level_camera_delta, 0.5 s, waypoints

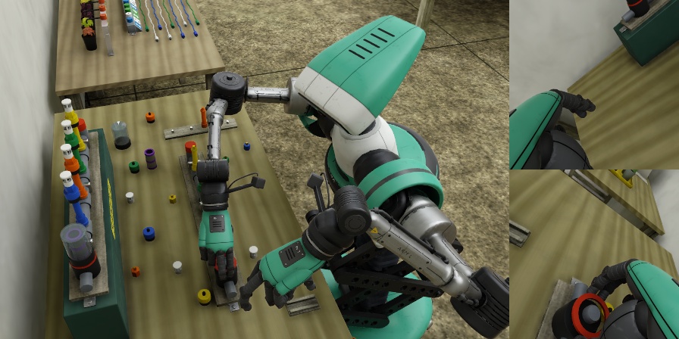R -74 925 709, 0 100 -2, 9 -2 -100, 49, tips 15 15 124, 24 78 126, 6 79 125, -10 40 66, -21 39 60. L 38 729 493, 0 100 0, 96 0 27, 96, tips 15 12 123, 24 -105 124, 6 -106 125, -10 -40 66, -21 -39 59. Base. Camera 1001, 0 67 75, 100 1 0

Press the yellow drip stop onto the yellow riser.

R501506499500500500499t500500500i500500500m500500500r500500500l500500500 L500500500t500500500i499500500m500500500r500500500l500500500 B500500500
